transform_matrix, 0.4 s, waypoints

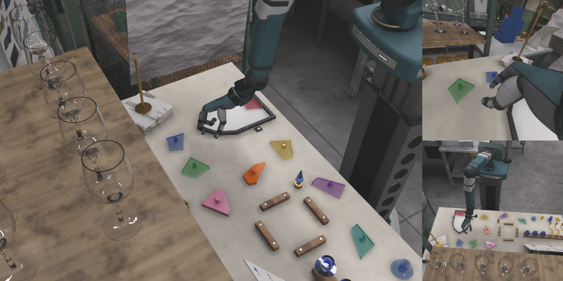R 620 -65 82, 34 36 -87, 73 -69 0, 16, tips 15 25 125, 15 69 125, 6 43 74. Camera 989 911 1151, -24 -64 -73, -93 37 -1
matrix: 0.596 0.727 0.342 0.620 0.631 -0.687 0.360 -0.065 0.496 0.001 -0.868 0.082; gripper: 0.016; thumb: 0.015 0.025 0.125; index: 0.015 0.069 0.125; middle: 0.006 0.043 0.074

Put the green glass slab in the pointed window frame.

matrix: 0.524 0.698 0.488 0.701 0.511 -0.717 0.474 -0.004 0.681 0.001 -0.732 0.061; index: 0.015 0.068 0.125; middle: 0.006 0.043 0.073
